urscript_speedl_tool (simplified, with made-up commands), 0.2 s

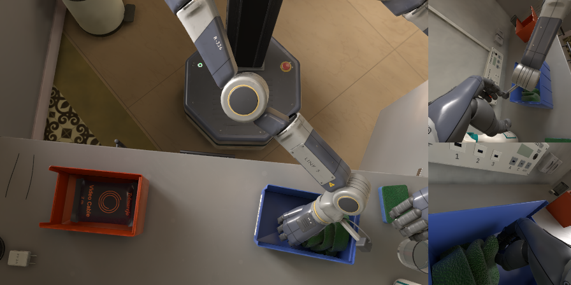R 211 1047 -41, 9 99 -11, -88 3 -48, 11, tips 15 34 124, 21 60 126, 4 59 125, -12 59 122, -27 63 110. L 375 779 15, 0 97 -23, 90 10 42, 50, tips 15 -14 124, 21 -80 125, 4 -79 125, -12 -80 122, -28 -82 109. Camera 1067, 0 98 19, 100 0 0

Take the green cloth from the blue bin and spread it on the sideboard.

right: speedl(in_tool([-0.003, -0.006, 0.001, 0.05, -0.03, 0.01]), a=5)
right: rq_move(247)
right: set_thumb([0.000, 0.013, 0.002])
right: set_index([0.000, -0.017, 0.001])
right: set_middle([0.000, -0.018, 0.004])
right: set_ring([0.000, -0.020, 0.001])
right: set_little([0.000, -0.018, 0.000])
left: speedl(in_tool([0.000, 0.000, 0.000, 0.00, 0.00, 0.00]), a=5)
left: rq_move(122)
left: set_thumb([0.000, 0.000, 0.000])
left: set_index([0.000, 0.000, 0.000])
left: set_middle([0.000, 0.000, 0.000])
left: set_ring([0.000, 0.000, 0.000])
left: set_little([0.000, 0.000, 0.000])
